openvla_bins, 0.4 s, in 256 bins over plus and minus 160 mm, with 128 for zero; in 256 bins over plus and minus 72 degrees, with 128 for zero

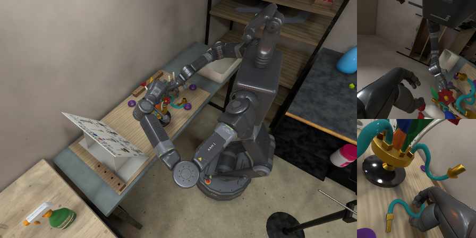R -40 -154 1325, 4 59 81, -100 4 2, 29, tips 15 25 125, 24 69 126, 7 69 125, -10 40 66, -21 39 59. L -88 -144 963, -7 -16 98, -55 83 10, 29, tips 15 -25 125, 24 -69 126, 7 -69 125, -10 -40 66, -21 -39 60. Base. Camera 1876, -4 -59 -80

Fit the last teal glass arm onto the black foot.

129 131 145 128 127 128 77 128 128 128 128 128 128 128 128 128 128 128 128 128 128 128 128 128 128 128 128 128 78 128 128 128 128 128 128 128 128 128 128 128 128 128 128 128 128 128 128
